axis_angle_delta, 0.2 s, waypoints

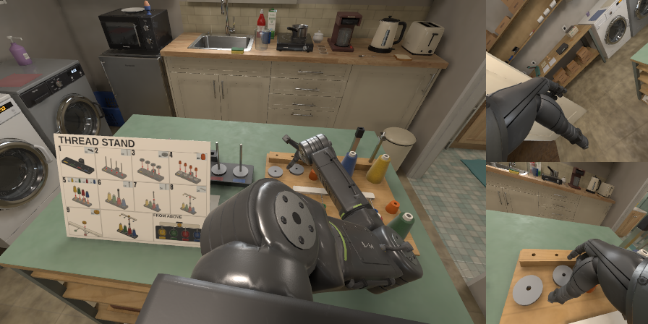R -11 -711 77, 37 -20 -91, -46 -89 0, 48, tips 13 -2 105, 12 81 105, 6 37 62, -8 34 55, -18 33 50. L 449 158 467, 0 0 -100, -100 0 0, 81, tips 13 10 103, 18 -89 104, 3 -90 105, -11 -90 102, -24 -88 86. Base. Head -80 42. Camera 66 -84 616, 13 -73 -67, -98 -17 0

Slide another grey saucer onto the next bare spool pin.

right position: 0.0 0.1 0.0; rotation: 0.12 0.24 -0.96 0.1; thumb: 0.0 0.0 0.0; index: 0.0 0.0 0.0; middle: 0.0 0.0 0.0; little: 0.1 -0.1 -0.1
left position: 0.1 0.1 0.0
base: 4.2 0.1 -0.1
